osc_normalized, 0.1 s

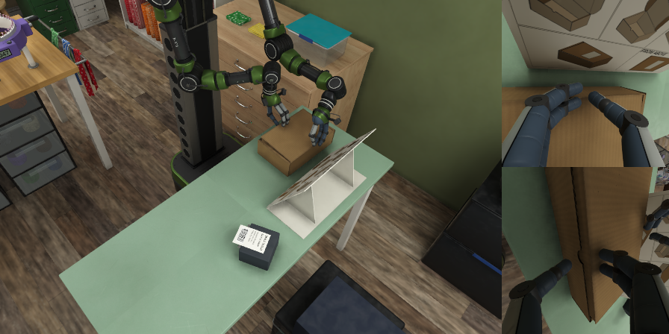R 454 35 97, 59 -1 -81, 81 -1 59, 37, tips 0 -28 146, 12 27 147, -12 27 147. L 647 48 109, 23 -35 -91, -4 -94 35, 8, tips 0 13 145, 12 -12 147, -12 -12 147. Base. Camera 1198 -904 1204, -45 46 -77, 69 72 2

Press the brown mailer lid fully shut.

[-0.001, 0.000, -0.018, 0.000, 0.000, 0.000, 0.42, 0.000, 0.000, 0.000, 0.000, 0.000, 0.000, 0.000, 0.000, 0.000, 0.000, 0.000, 0.000, 0.000, 0.000, 0.000, 0.70, 0.000, 0.000, 0.000, 0.000, 0.000, 0.000, 0.000, 0.000, 0.000, 0.000, 0.000, 0.000]
